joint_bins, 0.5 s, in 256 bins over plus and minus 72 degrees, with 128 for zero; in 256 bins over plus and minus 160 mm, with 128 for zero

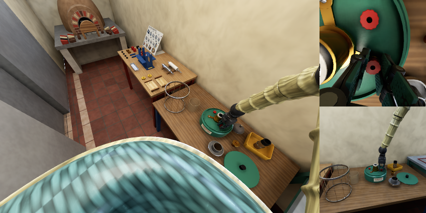R joints 111 -7 9 90 -17 -22 63, 760 -69 815, 0 0 -100, -61 -79 0, 22. Torso joints 780. Base. Camera 106 49 1621, 46 40 -79, 66 -75 0

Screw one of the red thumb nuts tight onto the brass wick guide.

126 140 141 130 88 122 69 74 127 128 128 128
